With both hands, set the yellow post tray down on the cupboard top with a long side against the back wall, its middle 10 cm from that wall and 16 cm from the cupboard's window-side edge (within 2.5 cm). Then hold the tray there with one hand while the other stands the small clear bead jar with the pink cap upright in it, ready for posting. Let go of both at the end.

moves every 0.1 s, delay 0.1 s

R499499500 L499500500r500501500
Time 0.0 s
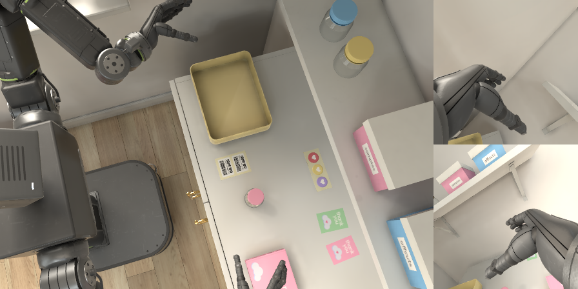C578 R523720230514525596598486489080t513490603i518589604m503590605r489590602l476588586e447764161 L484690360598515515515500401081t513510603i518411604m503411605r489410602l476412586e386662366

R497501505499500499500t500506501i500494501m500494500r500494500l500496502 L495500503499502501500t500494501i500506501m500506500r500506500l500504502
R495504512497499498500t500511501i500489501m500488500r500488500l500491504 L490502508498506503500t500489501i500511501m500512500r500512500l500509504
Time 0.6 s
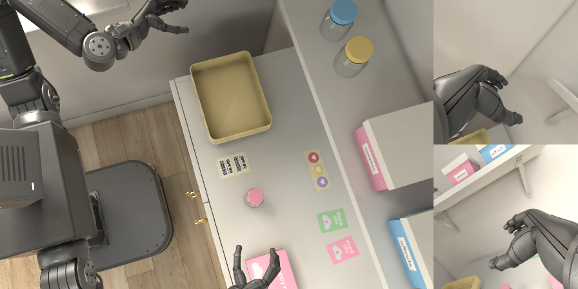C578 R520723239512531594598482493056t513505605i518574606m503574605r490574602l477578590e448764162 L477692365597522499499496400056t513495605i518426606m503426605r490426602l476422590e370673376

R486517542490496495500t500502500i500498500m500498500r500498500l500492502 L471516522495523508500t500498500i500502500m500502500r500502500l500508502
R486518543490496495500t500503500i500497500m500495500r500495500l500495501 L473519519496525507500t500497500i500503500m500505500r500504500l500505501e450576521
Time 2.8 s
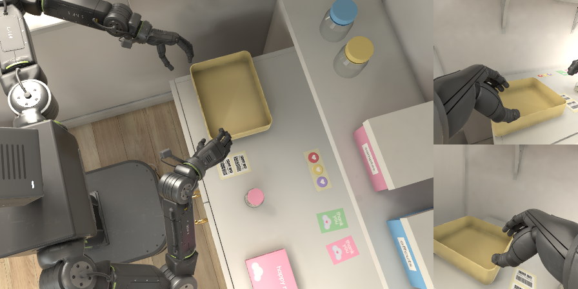C578 R495764314504579561586466538045t512510604i518568605m503569605r490569602l477571592e472778214 L473761363539573444408528472045t512489604i518432606m503431605r490431602l477429592e362723393

R487523535492495497500 L515529485524506500500
R488521531492495497500 L514527486523506501500
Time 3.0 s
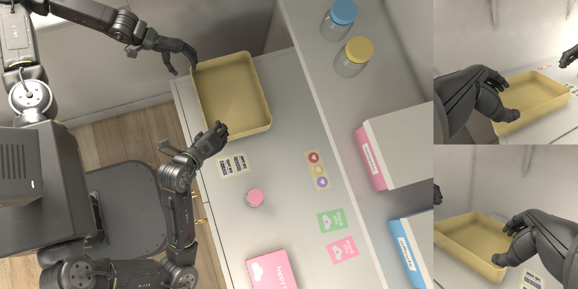C578 R493767319504581558584466542045t512510604i518568605m503569605r490569602l477571592e472778217 L475765362537578450407530478045t512489604i518432606m503431605r490431602l477429592e365724394

R490518526493496498500 L512523488521505501500
R492514521495497498500e503495518 L510518490518503501500
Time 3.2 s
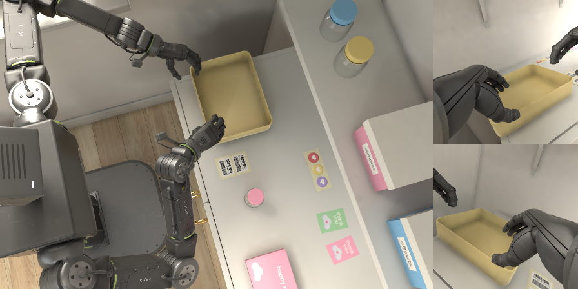C578 R491772325504584553582467546045t512510604i518568605m503569605r490569602l477571592e472778223 L478771360535585461406532486045t512489604i518432606m503431605r490431602l477429592e371725396

R494509514497498499500e505494511 L507512493512502500500
R496505507 L504506496507501500500
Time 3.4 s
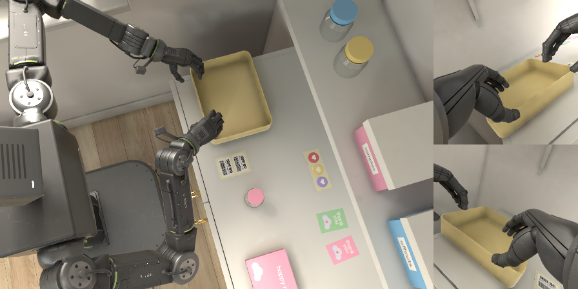C578 R490773328504585552582467548045t512510604i518568605m503569605r490569602l477571592e472778225 L479773359534588467406532489045t512489604i518432606m503431605r490431602l477429592e373726396

hold
hold
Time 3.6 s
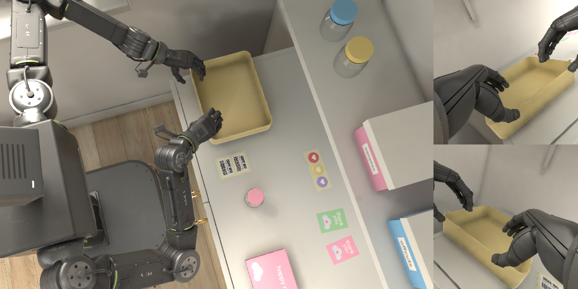C578 R489774329504586551581467548045t512510604i518568605m503569605r490569602l477571592e473777226 L480774359534589470406533491045t512489604i518432606m503431605r490431602l477429592e375727397

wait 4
R499499498 L499498498
hold
L499498498
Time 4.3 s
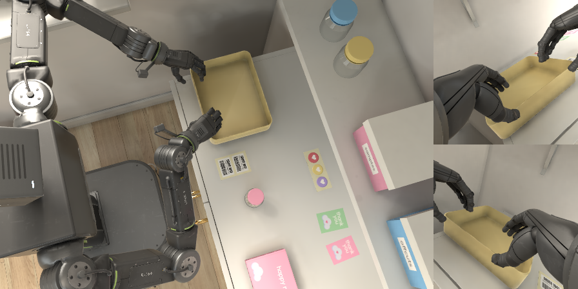C578 R489774329504586551581467548045t512510604i518568605m503569605r490569602l477571592e473777226 L480774359534589470406533491045t512489604i518432606m503431605r490431602l477429592e375727397

R499499498
hold
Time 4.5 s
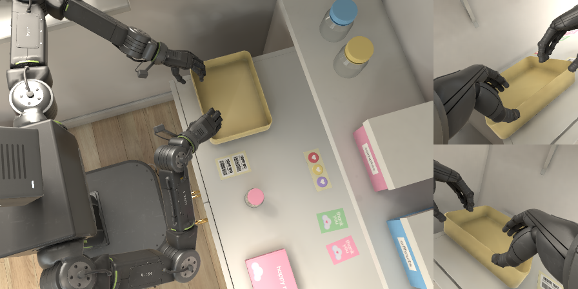C578 R489774329504586551581467548045t512510604i518568605m503569605r490569602l477571592e473777226 L480774359534589470406533491045t512489604i518432606m503431605r490431602l477429592e375727397

hold
R501505498t501504500i500497500m500497500r500497500l500498500 L500506498t500496500i500503500m500503500r500503500l500503500
R502512498t501505500i500495500m500495500r500495500l500496500 L502513498t500495500i500505500m500505500r500505500l500504500
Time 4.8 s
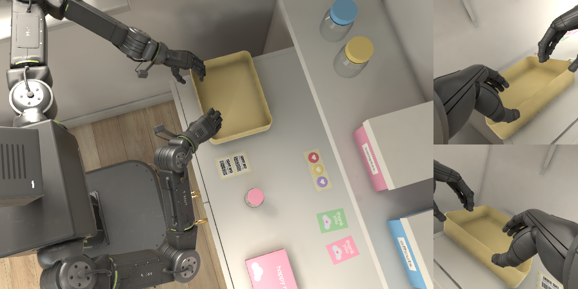C578 R489774329504586551581467548045t512510604i518568605m503569605r490569602l477571592e473777226 L480774359534589470406533491045t512489604i518432606m503431605r490431602l477429592e375727397

R502521498i500495500m500495500r500495500l500496500 L502521497m500505500r500505500l500504500
R502526498t500504500i500495500m500495500r500495500l500496500 L502525497t500496500i500506500m500505500r500505500l500504500
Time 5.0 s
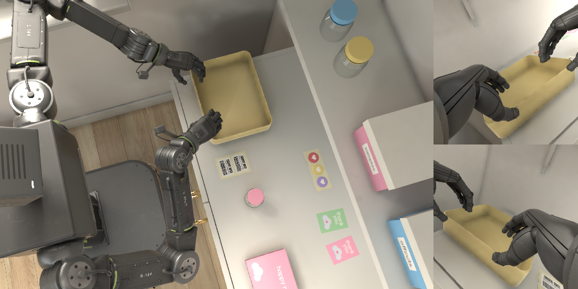C578 R490777329504586551581467548037t513514604i518564605m503565605r490565602l477567592e472778225 L481778358534589470406533491037t512486604i518436606m503435605r490435602l477433592e377728397

R501527498t500504500i500495500m500495500r500495500l500496500 L501526497t500496500i500506500m500505500r500505500l500504500
R501524498t500504500i500494500m500495500r500495500l500496500 L501524498t500496500i500506500m500505500r500505500l500504500
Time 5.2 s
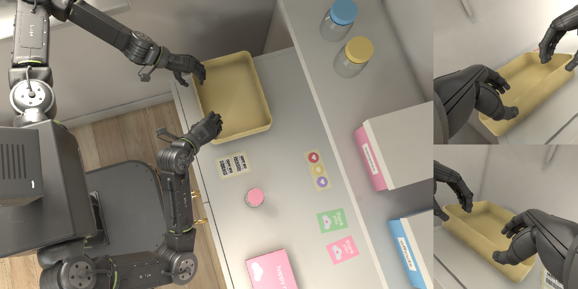C578 R490781328504586551581468549034t513516604i518562605m503563605r490563602l477566592e471779224 L481781358534589470406533491034t512484604i518438606m503437605r490437602l477435592e377728397

R501520498t500504500i500494500m500495500r500495500l500496500 L500520498t500496500i500506500m500505500r500505500l500504500
R500516499t500504500i500494500m500495500r500495500l500496500 L500516499t500496500i500507500m500505500r500505500l500504500
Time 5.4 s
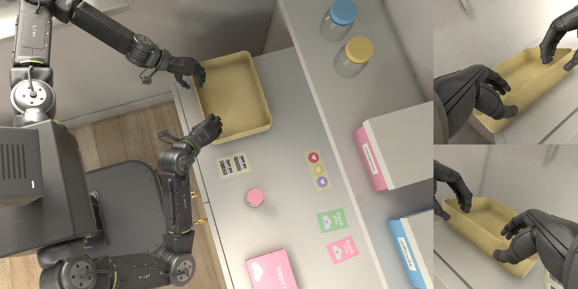C578 R490785328504586551581467548028t513518604i518558606m503559605r490560602l477563592e470781223 L481785358534589470406533491028t512482604i518442606m504441605r490440602l477437592e379729397

Rt500504500i500494500m500495500r500495500l500496500 L499510499t500496500i500506500m500505500r500505500l500505500
R499505499t500504500i500494500m500495500r500495500l500495500 Lt500496500i500507500m500505500r500505500l500505500
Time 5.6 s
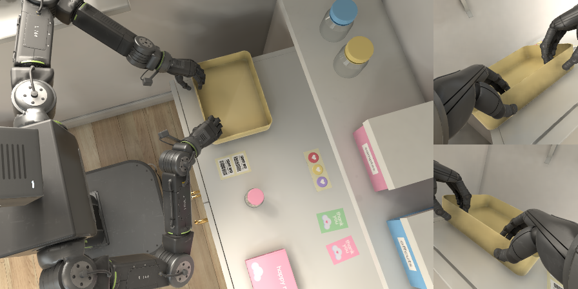C578 R491788328504586551581467548021t513521605i518554606m503555605r490556602l477560592e468782222 L481788358534589470406533491021t513479605i518447606m504444605r490444602l477441592e380731397

Rt500504500i500494500m500495500r500495500l500495500 Lt500495500i500507500m500505500r500505500l500505500
Rt500504500i500494500m500495500r500495500l500495500 Li500507500m500505500r500505500l500506500
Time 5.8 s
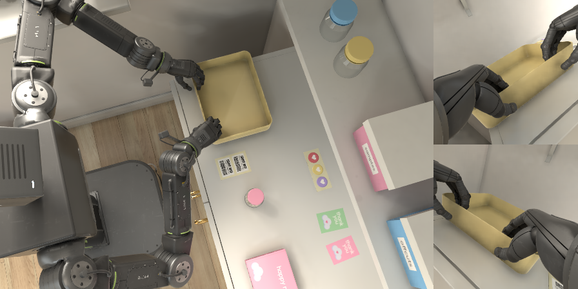C578 R490789328504586551581467548015t513523605i518550606m504552605r490553602l477557592e468782222 L481788358534589470406533491015t513477605i518451606m504448605r490447602l477444592e380731397

Rt500504500i500494500m500495500r500494500l500495500 Lt500495500i500507499m500505500r500505500l500506500
Rt500505500i500494500m500495500r500494500l500494500 Lt500495500i500506499m500505500r500505500l500506500
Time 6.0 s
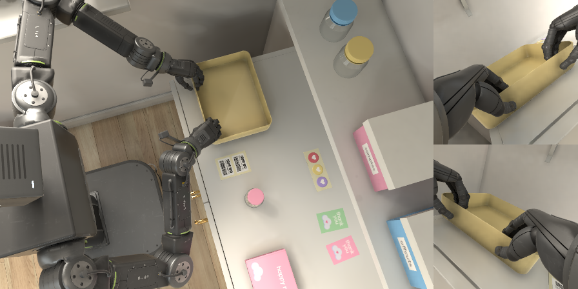C578 R490789328504586551581467548011t513525605i518548606m504550605r490551602l477555592e468782222 L481788358534589470406533491010t513475605i518453606m504450605r490449602l476447592e380731397

Rt500505500i500495500m500495500r500494500l500494500 Lt500495500i500503499m500505500r500505500l500506500
Rt499503500i500496499m500495500r500494500l500494500 Lm500505500r500505500l500506500
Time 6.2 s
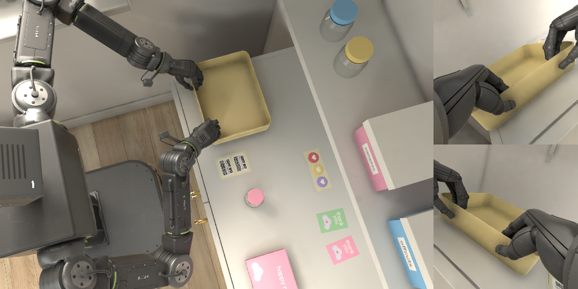C578 R490789328504586551581467548005t513528605i518544606m504546605r490546603l477550592e468782222 L481788358534589470406533491004t513472605i518456606m504454605r490453602l476451592e380731397

Rt500504499i500496499m500499500r500494500l500492500 Lt500496499i500503499m500501500r500507500l501507500
Rt501511496i499492497m500499498r500495500l500492500 Lt501489496i499508497m500501498r500506500l501506500
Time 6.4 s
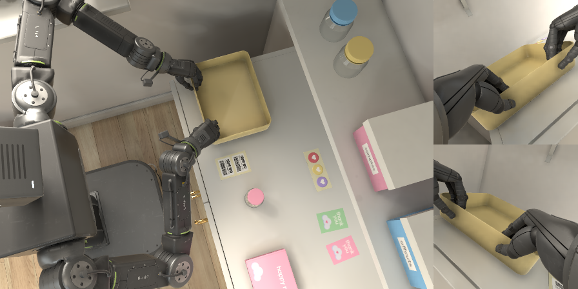C578 R490789328504586551581467548003t513528605i518544606m504544606r490542603l476546592e468782222 L481788358534589470406533491003t513471605i518456606m504456605r489457603l476455592e380731397

Rt502519492i499488495m500497497 Lt502482492i499512495m500502497
Rt502520491i499487494 Lt502480492i499513495m500503498
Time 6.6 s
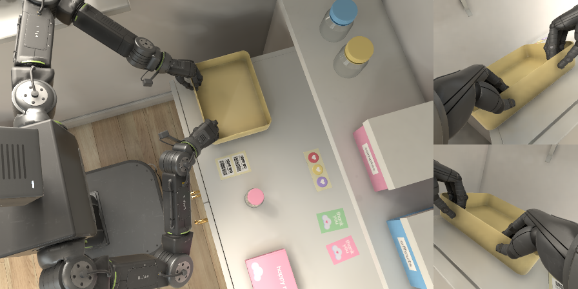C578 R491789328504586551581468548001t513530604i518543606m504543604r489540603l476541592e468782222 L481788358534589470406533491000t513469604i518456606m504456604r490460603l477458592e380731397

Rt501519492i498486494m500497499r500498499 Li498514494m500503499r500501500l500501500
hold
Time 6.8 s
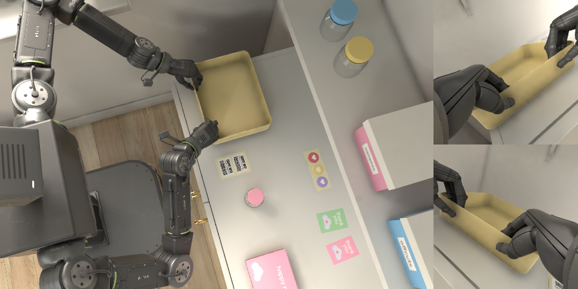C578 R491789328504586551581468548000t515530604i522543606m503542603r490539603l476540592e468782222 L481789358534589470406532491000t514469604i521456606m504458603r490461602l477459592e380731397

R499495500t499520492 L500496497
R500490500t500520492e507494502 L501490497
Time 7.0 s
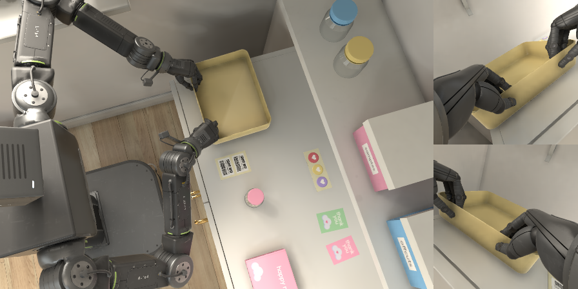C578 R491789328504586551581468548000t515530604i522542606m504541603r489538602l477540592e468782222 L481788358534589470406532491000t515470604i523458606m504459603r489461603l477459592e380731397

R502484500 L503484498
R504482500 L505481498
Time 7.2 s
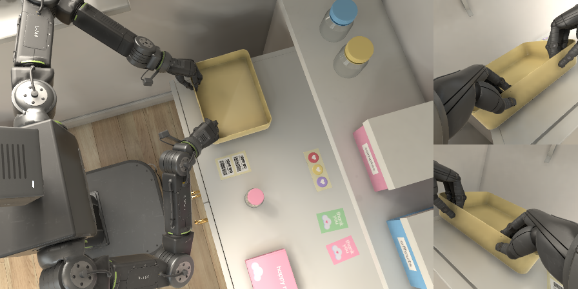C578 R491786328504586551581468548000t515530604i521542606m504540603r489538602l477540592e470781222 L482786359533589471406532491000t515470604i523458606m504459603r490461603l477459592e380730397

R507482501 L508482498
R508485501 L509485498
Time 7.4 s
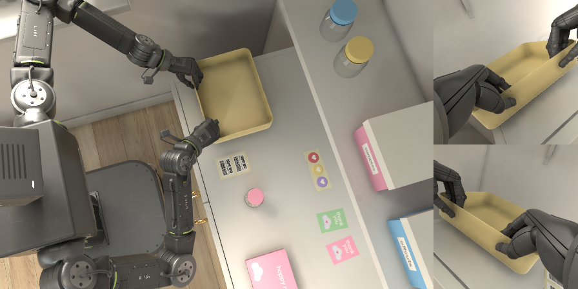C578 R492784328504586551581468548000t515530604i522542606m504540603r489538602l477540592e470780222 L482784359533589471406532491000t515470604i523458606m504459603r490461603l477459592e380730397

R508489501 L508489498
L505493498t500480492i493513494
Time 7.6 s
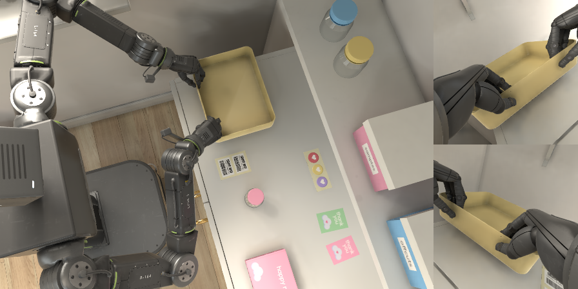C578 R494782328504586551581468548000t515530604i521542606m504540603r489538602l477540592e472778223 L484782359533590471406532491000t515470604i523458606m504459603r490461603l477459592e381729397

hold
hold
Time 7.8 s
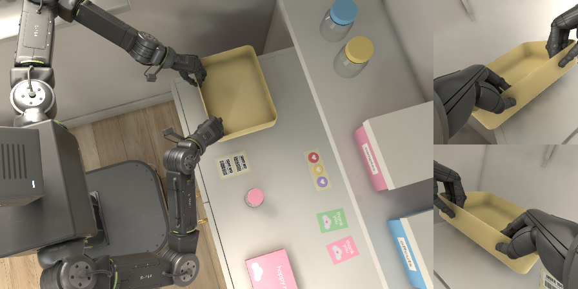C578 R494781329504586551581468548000t515530604i521542606m504540603r489538602l477540592e473778223 L485781359533590470406532491000t515470604i523458606m504459603r490461603l477459592e381729397

Rt502520492i495486494
hold
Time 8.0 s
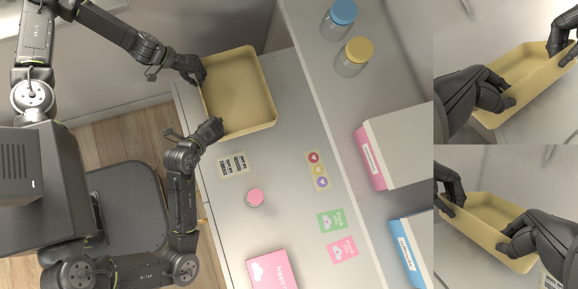C578 R494781329504586551581468548000t515530604i520543606m504540603r489538602l477540592e473778223 L485781359533589470406532491000t515470604i523457606m504459603r490461603l477459592e381729397

R501499500 L501499497t501480491i493514493
R510498500 L510498499500501500500
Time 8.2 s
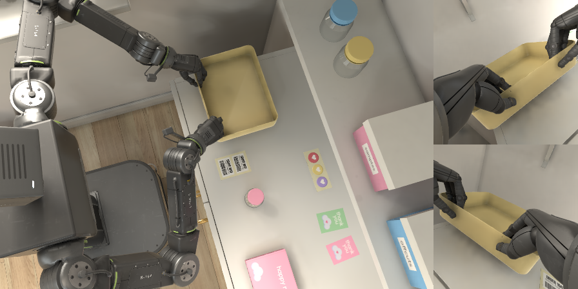C578 R494781329504586551581468548000t514530604i516542605m504541603r489538602l477540592e473778223 L485781359533589470406532491000t516470604i523457606m504459603r490461603l477459592e381729397

R521497501500500500500i501488495 L521497501e521500501
R535496503 L536496503
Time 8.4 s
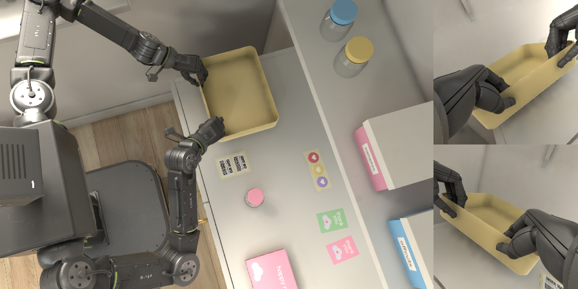C578 R497781329503586551581468549000t514530604i515542605m504540603r489538602l477540592e474777224 L488781359533589470406532491000t515468604i520456606m503459603r490461603l477459592e384730397

R546496504500501500500 L547495504500501500500t502483493i496516493m500501499
R553497505500501501500 L554496505500501501500
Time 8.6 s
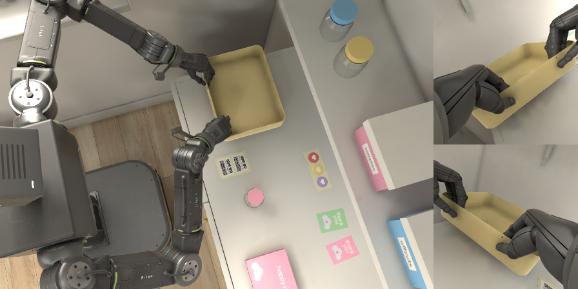C578 R504780330503586551582469549000t514530604i516542605m504540603r489538602l477540592e476775225 L495780360533590470406532492000t515468604i520456606m503459603r490461603l477459592e391730397

R556499505 L556498505
R555502504t501519492e515479510 L555503505
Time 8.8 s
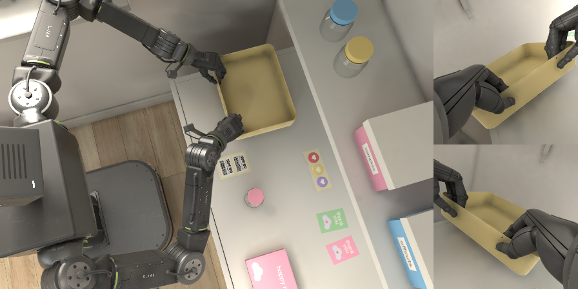C578 R511780331503586550582469548000t514530604i516542605m504540603r489538602l477540592e477773225 L502780361532590469405531492000t514468604i518456606m503459603r490461603l477459592e395730397

R551506503 L552506504
R546510502500501500500 L547510504501500500500
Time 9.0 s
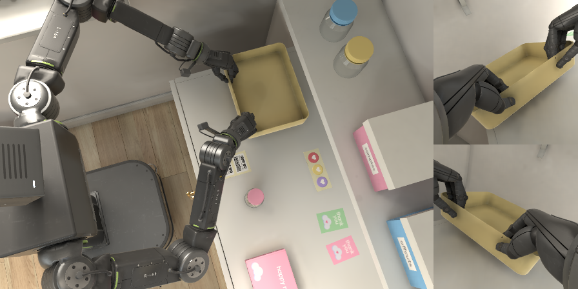C578 R520781332502587550582470548000t514530604i516542605m504540603r489538602l477540592e479770227 L511781362531590469405530492000t514468604i518456606m503459603r490461603l477459592e403730396

R541512502 L542511503
R536512502 L536512503e541499483
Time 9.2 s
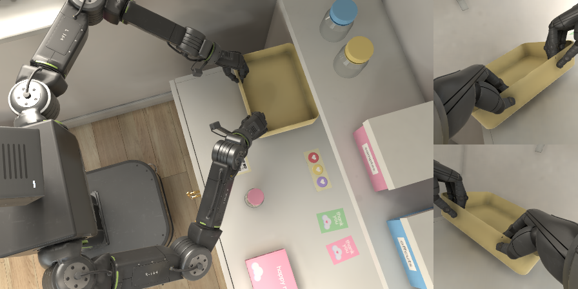C578 R527783333502587550582470548000t514530604i516542605m504540603r489538602l477540592e481767229 L518783363531590469405530493000t514468604i518456606m503459603r490461603l477459592e411730394

R531511502 L531511503t501483493i498515493m500502499
R525511502 L526510503
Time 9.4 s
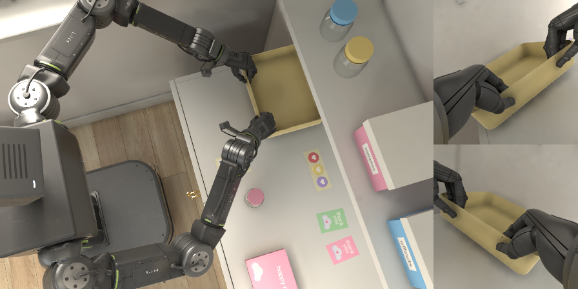C578 R535786334502587550583471548000t514530604i516542605m504540603r489538602l477540592e482764232 L526786363530590469405530493000t514468604i518457606m503459603r490461603l477459592e420730390

R520509502 L521509503
R515506502t500519493 L516507503
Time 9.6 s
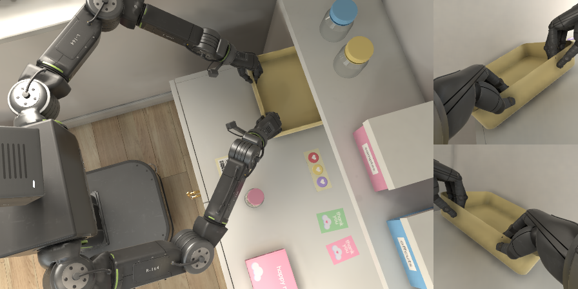C578 R538787334502587550583471548000t514530604i516542605m504540603r489538602l477540592e483763233 L529787364530590469405530493000t514468604i519457606m503459603r490461603l477459592e423730389

R511503501 L511504502
R507500500 L506502500
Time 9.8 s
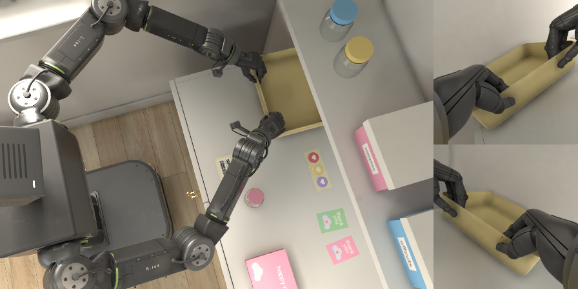C578 R540788335502587550583471548000t514530604i516542605m504540603r489538602l477540592e483762235 L532788365531590469405530493000t514468604i519457606m503459603r490461603l477459592e425731387

R503499499501500499500
Lt499482493
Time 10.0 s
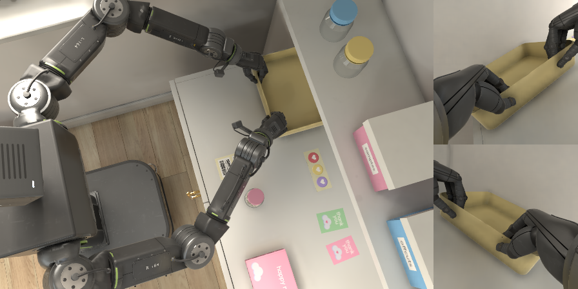C578 R541788335502587550583470548000t514530604i516542605m504540603r489538602l477540592e483761237 L532789365531590469405530493000t515469604i519457605m503460602r490461603l477459592e427733386

hold
hold
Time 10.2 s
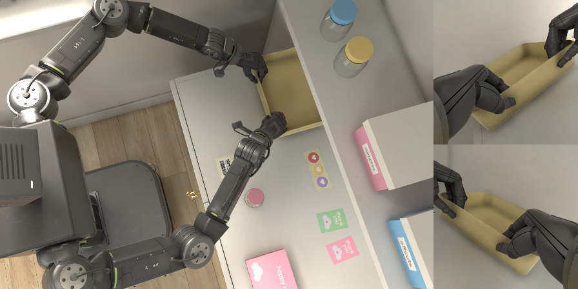C578 R541788335502586550583470548000t514529605i516542605m504540603r489538602l477540592e483761237 L532789365531590469405530493000t515470604i519458605m503460602r490461603l477459592e427733386

Rt499516494i500491496 Lt499481492m500499501
R501498499t500505498i500497499
R501494499t500499500i500501500m500501500r500501500l500501500
R500489498t500499500i500502501m500502500r500502500l500502500
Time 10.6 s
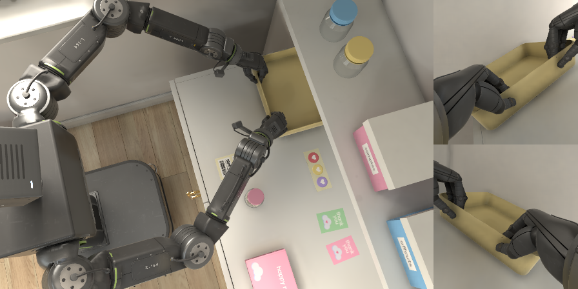C578 R541788335502586550583470548000t514529605i516542605m504540603r489538602l477540592e483761237 L532789365531590469405530493000t515470604i519458605m503459603r490461603l477459592e427733386

R499481496t500499500i500503501m500503500r500503500l500503500 Li498512495
R498473493i500504500m500503500r500503500l500503500
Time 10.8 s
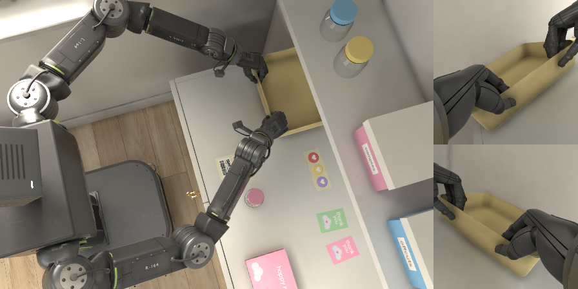C578 R542787335503586550583470548003t514526605i516542605m504541603r489539602l477541592e483761237 L532789365531590469405530493000t515470604i519458605m503459603r490461603l477459592e427733386

R496467484t500496499i499508500m500506501r500507500l499506500
R494464473500501502500t499491500i500514501m500513502r500515500l500515500 Lt498480492i502510496
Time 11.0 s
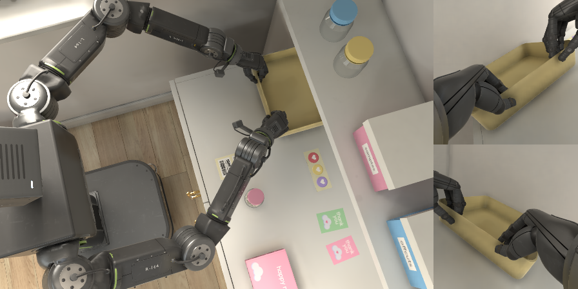C578 R541782334503586551583469548005t514526605i516543606m504544603r490541602l477543592e484759234 L532789365531590469405530493000t515470604i514459605m503459603r490461603l477459592e427733386

R491467458500504504500t499487500i501518500m500516502r500518501l500521500e508497459
R488473445501507507500t499484500i501517499m500518501r500520501l500518500e504501449 L501499499
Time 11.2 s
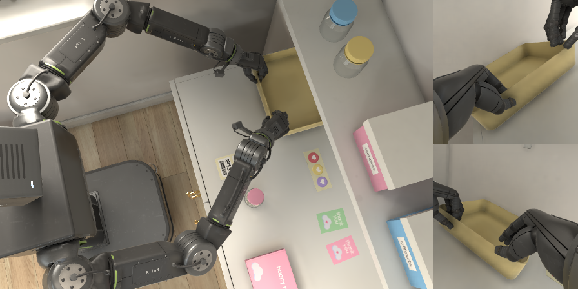C578 R540776329502586551583470547018t513521605i516552606m503552604r489550602l476552592e486759228 L532789365531590469405530493000t515470604i517459605m503459603r490461603l477459592e427733386

R485481436501509509500t500483500i501519499m500518501r500519501l499520499e499504443 Lt496480492i498511495
R484486431501510510500t500482500i501520499m500518501r500521500l500515498e494504441
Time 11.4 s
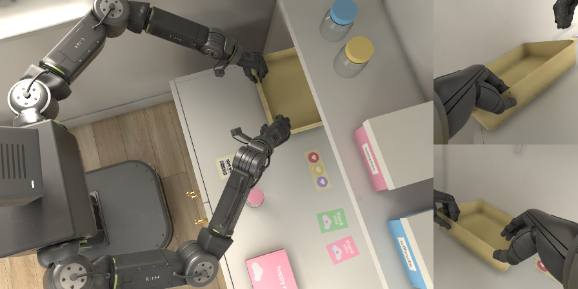C578 R539773323502586551585472544034t513514605i517561606m503560605r489559602l476563592e486759224 L532789365531590469405530493000t516471604i520459605m503459603r490461603l477459592e427733386

R484491429501511510500t500485500i501517500m500518500r500518499l501513497e490503441 L500499498
R484494428501511510500t500492500r500512499l502507497
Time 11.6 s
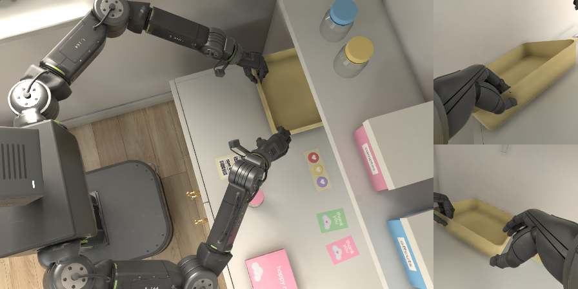C578 R536770309500586551590477538063t513500605i517576606m503574606r489575603l476576591e485760209 L533789365530590469405530493000t517471605i522459605m503459603r490461603l477459592e427733386

R483497428501511511500i500504500l501505498
R483499429501510511500l500504498
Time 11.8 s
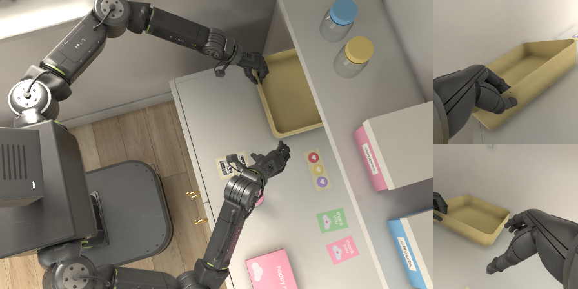C578 R534769298499585552593482531075t512494605i518583606m503582605r489583602l477580589e482761199 L533789365531590469405530493000t517471605i522459605m503459603r490461603l477459592e427733386

R484501432500510511500l500502499
R485503437500509510500l500501499
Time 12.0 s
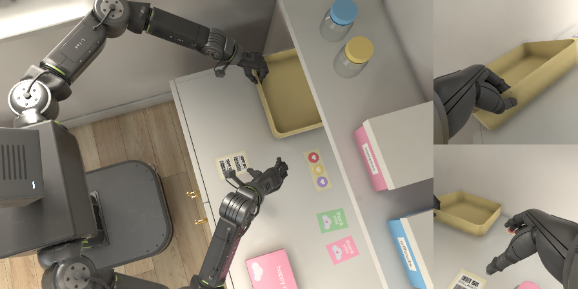C578 R532768289497585553595486527076t513495605i518583606m503583605r489583602l477582589e481761195 L533789365531590469405530493000t517471605i522459605m503459603r490461603l477459592e427733386

R487504447500508508500
R489505458500506506500l500499501
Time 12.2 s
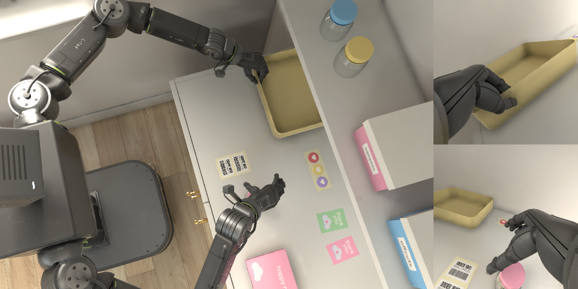C578 R530769276495584553598492520076t513495605i517583606m503583605r489584602l477583588e475759182 L533789365531590470405530493000t517471605i522459605m503459603r490461603l477459592e427733386

R493504473500504504500
hold
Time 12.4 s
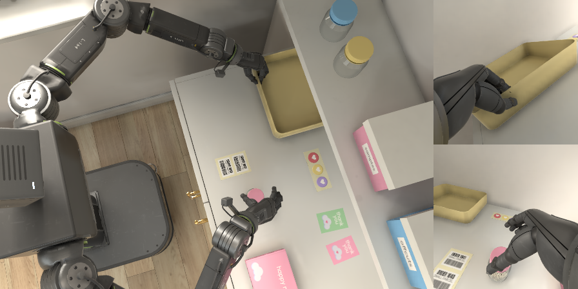C578 R528769271495584554598495518076t513495605i517583606m503583605r489584602l477583588e474758179 L533789365531590470405530493000t517471605i522459605m503459603r490461603l477459592e427733386

Rl500501500
hold
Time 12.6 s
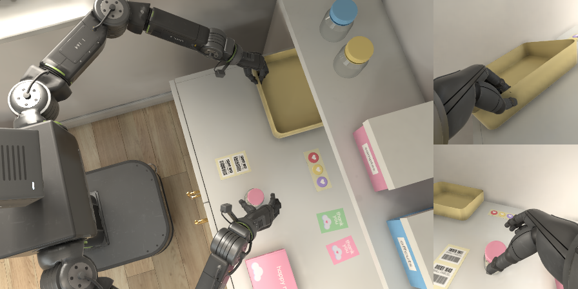C578 R528770268494584554599497516076t513495605i517583606m503583605r489584602l477582589e472758177 L533789365531590470405530493000t517471605i522459605m503459603r490461603l477459592e427733386

hold
hold
hold
